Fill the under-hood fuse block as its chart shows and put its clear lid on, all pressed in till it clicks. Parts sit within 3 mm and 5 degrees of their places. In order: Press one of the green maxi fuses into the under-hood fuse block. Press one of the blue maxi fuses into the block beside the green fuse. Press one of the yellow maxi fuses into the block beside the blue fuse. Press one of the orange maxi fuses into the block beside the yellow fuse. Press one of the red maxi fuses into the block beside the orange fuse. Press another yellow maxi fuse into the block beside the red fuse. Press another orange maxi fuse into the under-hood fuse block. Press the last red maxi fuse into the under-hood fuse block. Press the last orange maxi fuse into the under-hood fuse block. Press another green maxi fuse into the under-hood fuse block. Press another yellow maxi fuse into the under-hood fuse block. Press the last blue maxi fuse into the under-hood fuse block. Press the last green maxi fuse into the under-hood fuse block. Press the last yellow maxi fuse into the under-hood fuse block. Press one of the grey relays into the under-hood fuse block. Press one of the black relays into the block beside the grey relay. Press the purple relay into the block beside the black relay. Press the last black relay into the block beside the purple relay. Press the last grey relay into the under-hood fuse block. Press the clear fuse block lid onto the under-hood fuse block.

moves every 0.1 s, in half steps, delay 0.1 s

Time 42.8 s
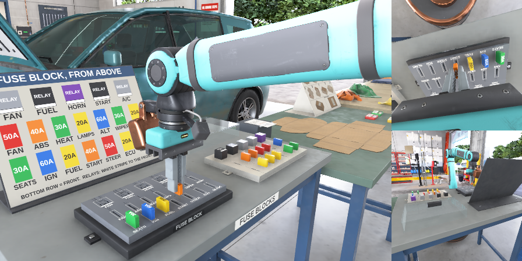C517 R492576389500600500431500428007

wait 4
R503498500
hold
hold
R501504501
R500510500
R500516500
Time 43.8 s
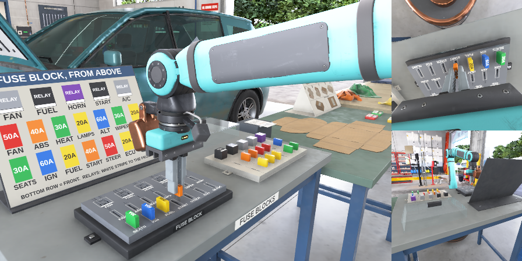C517 R492576389500600500431500428007

R501520499
R501526499
R501530499
R501534499
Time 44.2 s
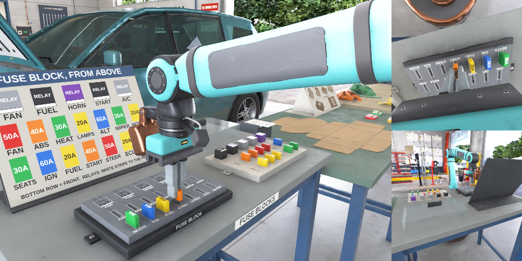C517 R492579389500600500431500428007

R501534499
R501534499
R501522499
R501510499
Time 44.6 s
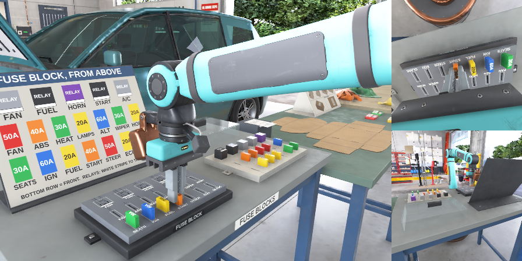C517 R492581389500600500431500428007

R501496499
R501494499
R501492499
hold
hold
hold
R501492499500500500516
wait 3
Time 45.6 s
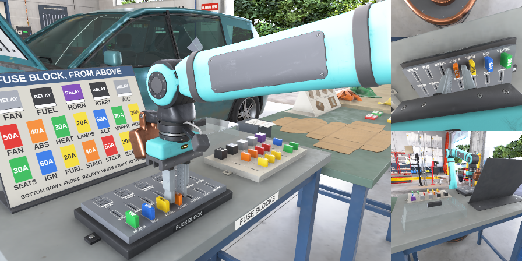C517 R492581389500600500431500428023

hold
hold
R503488500
R504472502
R514456514
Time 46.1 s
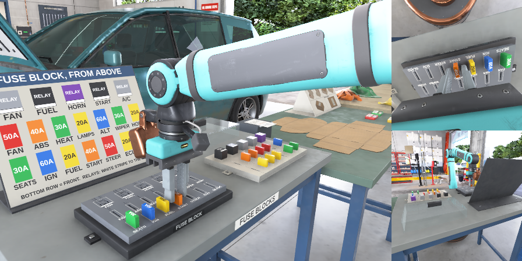C517 R492580389500600500431500428023

R530450538
R551456565
R570468591
R581482608
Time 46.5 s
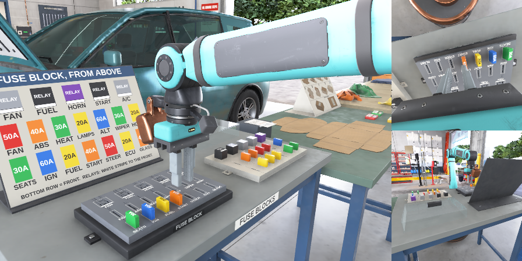C517 R496573395500600500431500428023

R589492617
R592496620
R593498621
R595498623
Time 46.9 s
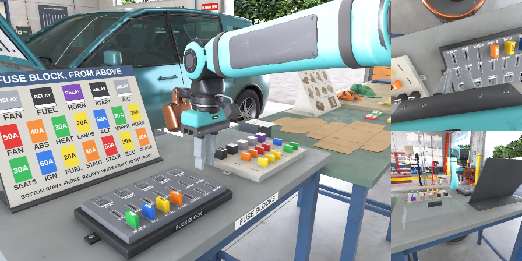C517 R509572413499600500431499428023

R595498623
R595500623
R593498621
R593500621
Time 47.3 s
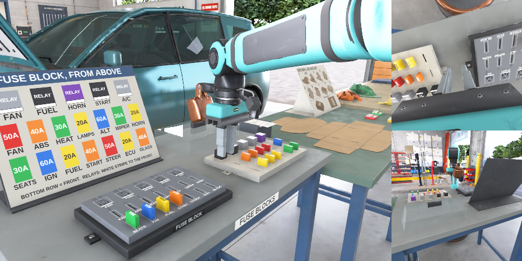C517 R523572431499600500431499428023

R593498621
R595498623
R593500621
R589502617
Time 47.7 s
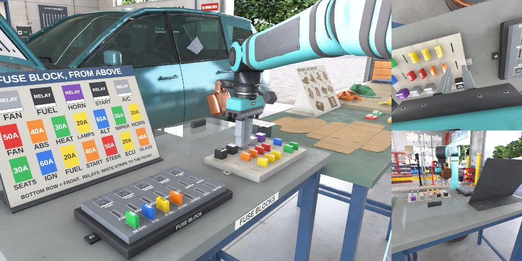C517 R536572450499600500431499428023

R582508610
R571514592
R555522572
R538526549
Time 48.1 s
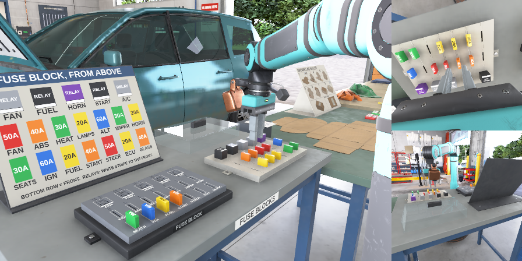C517 R549573466499600500431499428023

R523524527
R512518513
hold
hold
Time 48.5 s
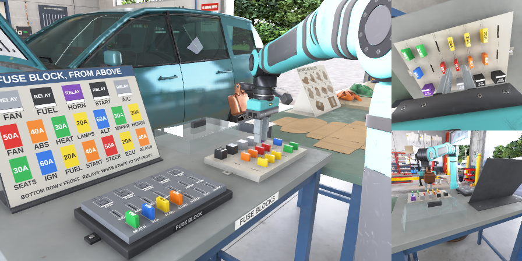C517 R553577471500600500431500428023

hold
hold
R500498497
hold
R499498496
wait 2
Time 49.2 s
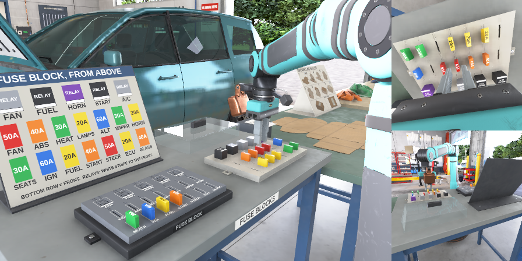C517 R552578471500600500431500428023

hold
hold
R500514497
R500530497
R500540497
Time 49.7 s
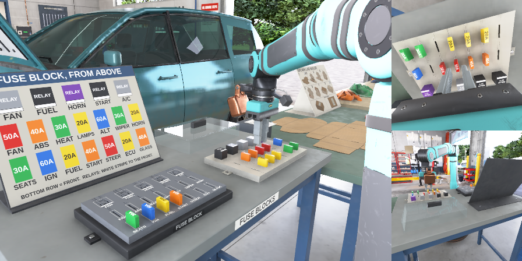C517 R552579471500600500431500428023

R500538497
R500526497
R500514497
R500506497
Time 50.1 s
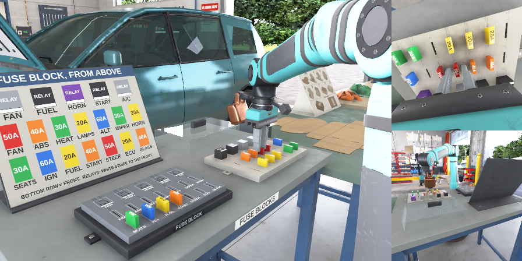C517 R552584471500600500431500428023

hold
hold
R500498497500500500476
hold
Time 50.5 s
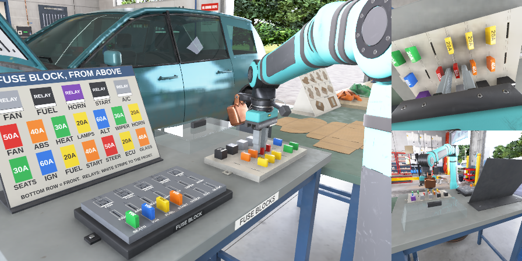C517 R552585471500600500431500428023

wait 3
R501496499
R501486499
R503470497
R499448493
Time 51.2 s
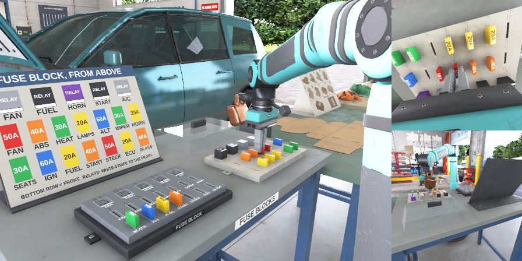C517 R552585471500600500431500428007

R492424486
R477416464
R455422435
R436442406
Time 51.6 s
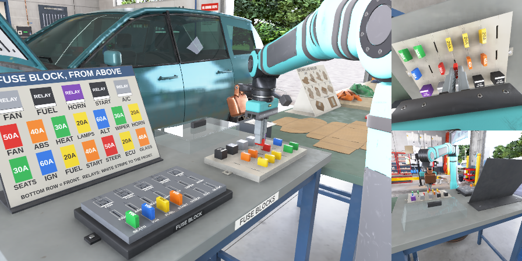C517 R551576470500600500431500428007

R422462389
R415482379
R413492376
R413498373
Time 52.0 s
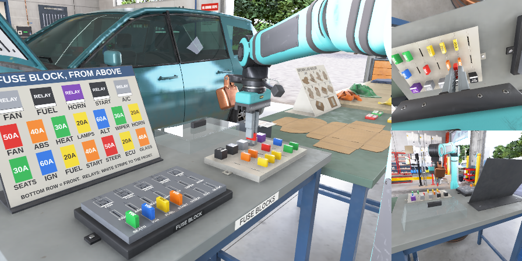C517 R541569455500600500431501428007

R413498373
R413498373
R413498373
R413498373
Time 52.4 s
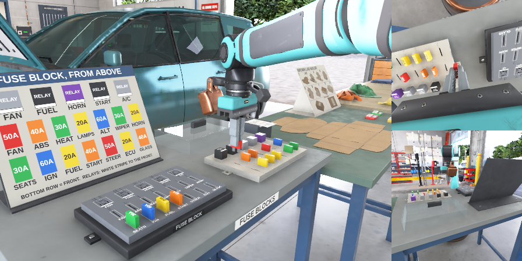C517 R527569436501600501431501428007

R411498375
R411498375
R411500375
R417506380
